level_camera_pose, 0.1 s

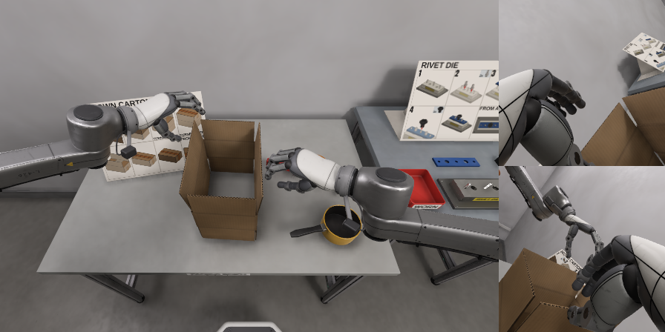R 65 483 339, -53 79 31, -68 -61 41, 21, tips 15 31 134, 24 68 135, 7 69 135, -11 67 132. L -166 458 503, 42 83 37, -60 56 -57, 81, tips 11 -2 134, 25 -100 135, 7 -100 135, -12 -101 131. Base. Head 0 52. Camera 1589, 0 79 62, 100 0 0
R516621335447579531432439541021t500500500i500500500m500500500r500500500 L458614376542583537440556443081t500500500i500500500m500500500r500500500 B500500500 E500500

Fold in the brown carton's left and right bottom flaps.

R513624329451578539439437549016t500502500i500498500m500497500 L462615379536585539448553433095t498509500i500493500m500491500r500492500
